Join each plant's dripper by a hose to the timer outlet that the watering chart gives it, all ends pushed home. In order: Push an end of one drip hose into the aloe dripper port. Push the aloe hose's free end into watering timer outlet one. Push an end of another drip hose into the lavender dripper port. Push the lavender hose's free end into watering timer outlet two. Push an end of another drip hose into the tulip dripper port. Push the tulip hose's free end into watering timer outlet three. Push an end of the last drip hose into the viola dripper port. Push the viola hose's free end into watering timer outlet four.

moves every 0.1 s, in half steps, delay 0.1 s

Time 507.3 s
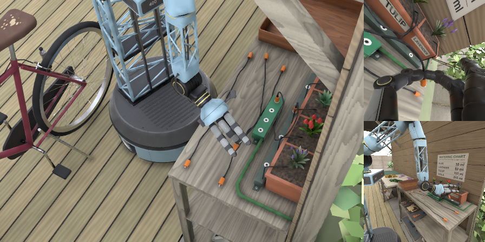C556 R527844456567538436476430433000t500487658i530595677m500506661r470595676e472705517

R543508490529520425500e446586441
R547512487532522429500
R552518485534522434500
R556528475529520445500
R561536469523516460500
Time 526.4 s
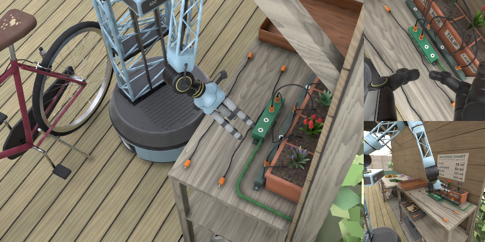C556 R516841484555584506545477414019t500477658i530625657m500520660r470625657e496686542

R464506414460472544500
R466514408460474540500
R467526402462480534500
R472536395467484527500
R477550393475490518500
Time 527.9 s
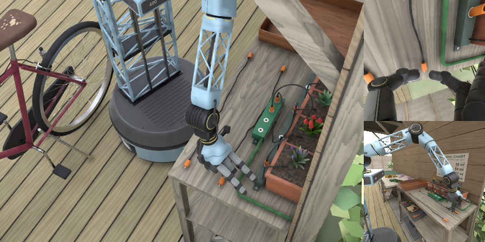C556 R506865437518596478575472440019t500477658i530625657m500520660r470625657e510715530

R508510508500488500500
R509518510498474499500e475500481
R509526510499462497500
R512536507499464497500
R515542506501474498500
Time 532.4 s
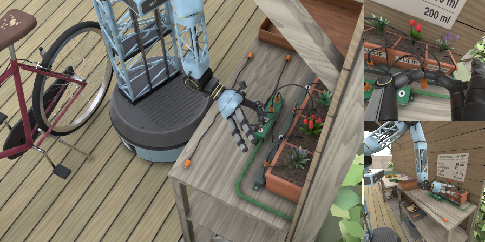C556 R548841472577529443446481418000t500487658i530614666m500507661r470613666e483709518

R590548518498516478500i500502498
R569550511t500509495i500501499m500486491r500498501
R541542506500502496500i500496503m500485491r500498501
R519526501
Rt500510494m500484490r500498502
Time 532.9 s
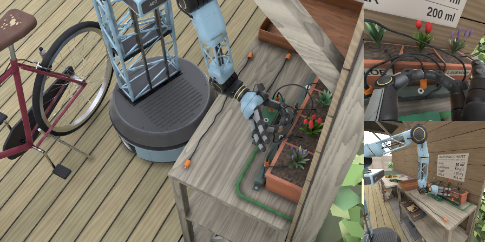C556 R565852475574518435436489424000t500487658i530613667m500507661r470610668e492726514

R502504501i500495503m500483489r500495503
Ri500494504m500485490r500492505
Ri500493504r500492505
R502504501i500493504r500492504
R504510500499498502500r500493503
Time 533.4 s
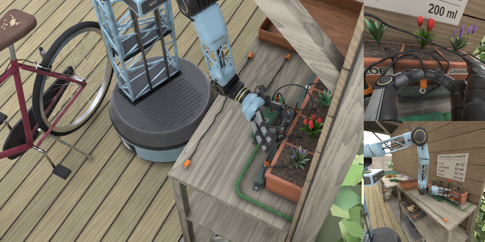C556 R565853475574518435436489424000t500487658i530604672m500507661r470602673e493727514

R505514498i500495502r500495502
R503516497501498503500
R503514497i500496502r500498501e510508502
R504512495i500496502
R503512497
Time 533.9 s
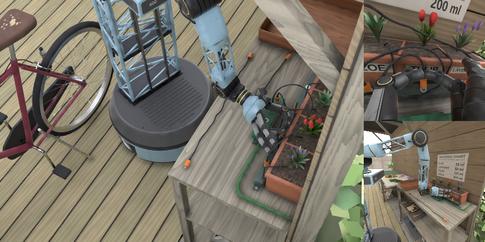C556 R566856474575519436437489423000t500487658i530598675m500507661r470596676e494729514

R502510496
R501506498
hold
hold
hold
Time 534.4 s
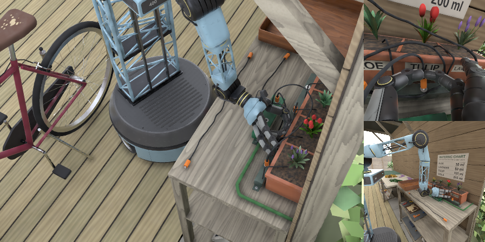C556 R567858474575519436437489423000t500487658i530595676m500507661r470595676e495731514

R493500501
R486500503
R480502502m500483489
R480506501t500512492m500481487
R485512500t500514491m500478485
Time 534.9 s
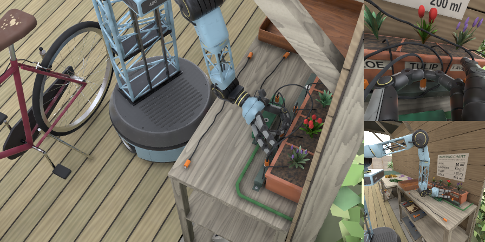C556 R565857474575519436437489423000t500487659i530595676m500507661r470595676e493730513

R490520502t500516489m500475482
R493526501t500518488m500473479
R496524500t500519487m500471477
R495522502
Rt500519486
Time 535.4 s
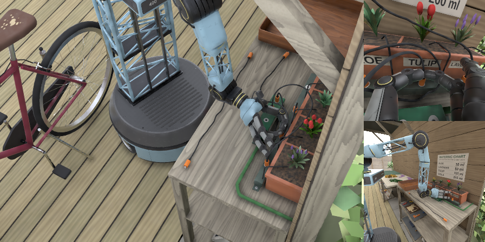C556 R564859474575518436437489423000t500488659i530595676m500507661r470595676e493733512

Rm500470476
hold
R495514502
R497508501
R500502500m500471477
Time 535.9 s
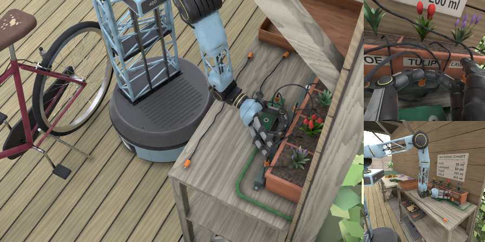C556 R564859474575518436437489423000t500488659i530595676m500507661r470595676e493733512

R500500500t500513490i500508496m500480484r500507497
R499498502t500500496i500517491m500498494r500520489
R492494503t500491499i500522486m500512498r500522486
R482488506t500489500i500520486m500514499r500522484
R475486507t500489501i500514489m500514501
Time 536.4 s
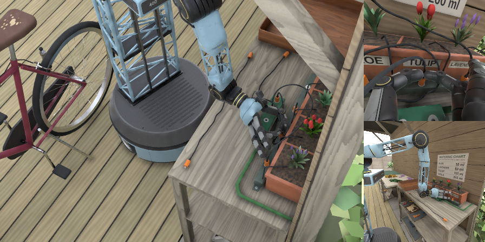C556 R562858474574519436437489423010t500482658i530616664m500515659r470617663e492731513

R472486510t500494500i500509493m500506501
R450476522t500498500
R425462540
R414450562t500501500e470454505
R421448580501500498500e477452508
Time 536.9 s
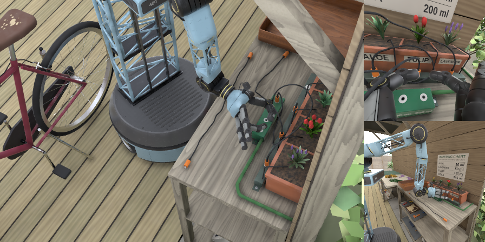C556 R547850483574520436437489423021t500477658i530625657m500521660r470624657e486722513

R443450596512504496500e479448515
R464454602528510494500
R486462598549514492500
R501470587562516491500
R510478576572518493500
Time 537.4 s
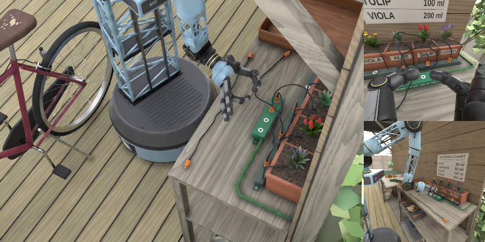C556 R539840507569536438430515431021t500477658i530625657m500521660r470624657e478704519

R516482571575516496500
R520486567572514499500
R522490563568510502500
R526492558567508506500
R528494557565506510500
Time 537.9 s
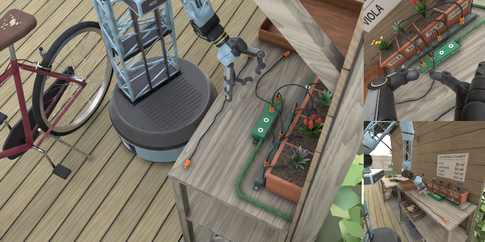C556 R543838525563567461423551462021t500477658i530625657m500521660r470624657e465682533

R532496559564506513500
R538500561562506517500
R543502563561506519500
R550506568561506525500
R555508572559506529500
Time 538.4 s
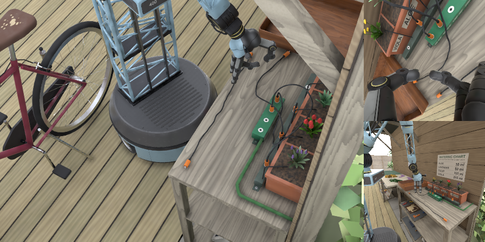C556 R552839542549587500413549497021t500477658i530625657m500521660r470624657e463677537

R557510571548506531500e584506517
R550512562538506529500e593508526
R543516552527506529500e595510531
R543516548522508526500e593512536
R542518545517508527500e592514538
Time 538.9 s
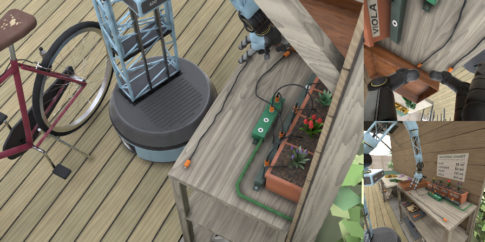C556 R564843558527593526404523516021t500477658i530625657m500521660r470624657e486679544

R540522545513510525500e591518542
R540524545511512526500e590522544
R542530545508512527500
R543536548506512528500
R543548548503512525500
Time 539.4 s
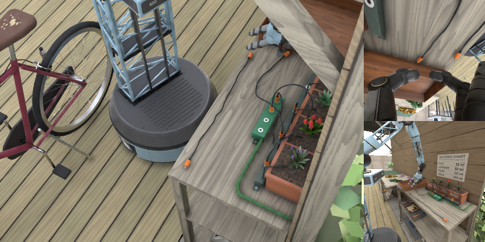C556 R575850570508594534404498528021t500477658i530625657m500521660r470624657e510686555

R544564546500512522500
R535568536499510517500
R519556521e555544523
R506534507e529522514
hold
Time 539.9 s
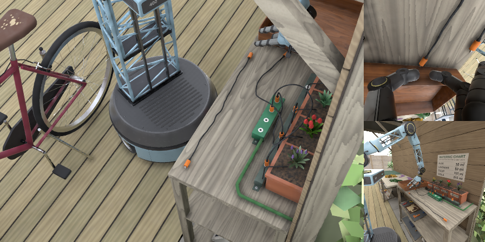C556 R581864578498594535407486534021t500477658i530625657m500521660r470624657e528697563

hold
hold
R495504496496502500500
R490510492492504503500e514494529
R488514493485506505500e529492560
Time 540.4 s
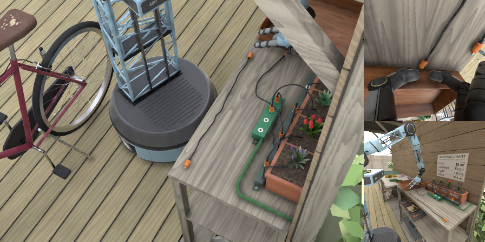C556 R581865577498595532408486536021t500477658i530625657m500521660r470624657e529697565

R487516495479510509500
R487518495474512511500
R488528493475512509500
R486540492477510508500
R487540495485506505500e540524560
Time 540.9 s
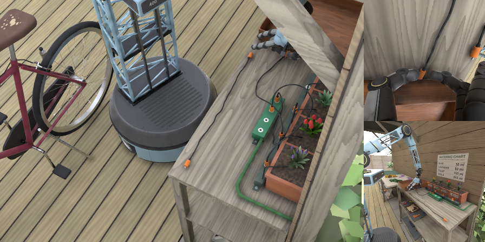C556 R577872575493599514413487547021t500477658i530625657m500521660r470624657e539698584

R494530500e529522540
R497514501497500501500t500504500m500496500e513512521
Re506506507
Rm500496500
Rt500502501m500496500
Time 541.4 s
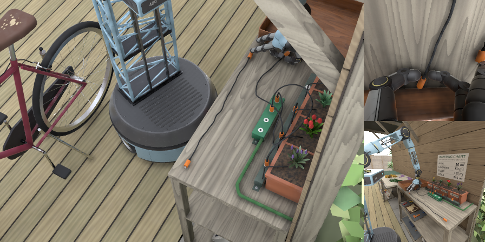C556 R577876574493599511413489548013t500481656i530625657m500518660r470624657e543700589

Rt500502502m500496501
Rm500496500
Rt500502501m500495500
Rt500503501m500495500
Rt500503501m500495500
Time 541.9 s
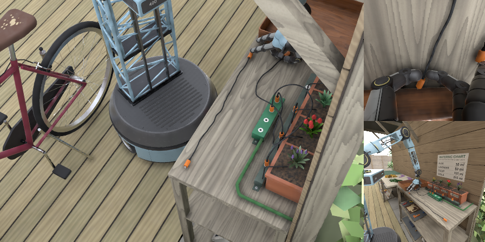C556 R577876574493599510413489548004t500484657i530625657m500511660r470624657e543700589

Rt500503501m500495500
Rt500498501m500495500
Rm500494499
Rm500494499
Rt500503500i500499501m500495497r500499502
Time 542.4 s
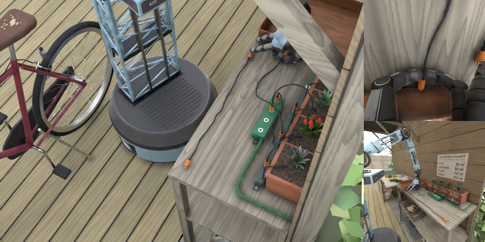C556 R576876575493599511413488548000t500484657i530625657m500507661r470624657e543700589

Rt500504499i500497502m500494496r500496504
Ri500496503m500494496r500495505
R497506501t500504499i500496503m500493496r500493505
Rt500505499i500493506m500492495r500497503
Rr500498502
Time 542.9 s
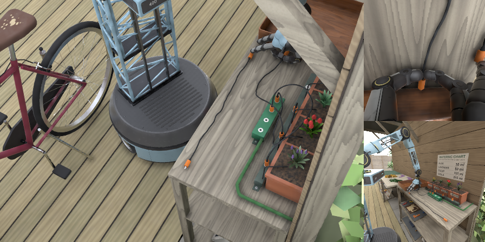C556 R576876574492599511413488548000t500485656i530622659m500507660r470618663e543700589

Rt500505498i500493506m500491494r500496503
Rt500506498i500493505m500490494r500498502
Rm500489494
Ri500494505m500488493r500504497
Rt500507497i500492506
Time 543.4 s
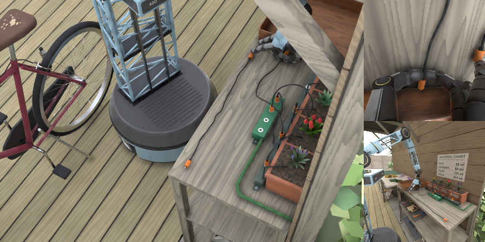C556 R576876575491599511413487548000t500486656i530619661m500506660r470615665e543701590

Rm500487492r500502499
Rt500508497i500494504m500486491
Rt500508496i500493505m500485490r500499500
Rt500509496i500492506r500497502
Rm500484490r500495503
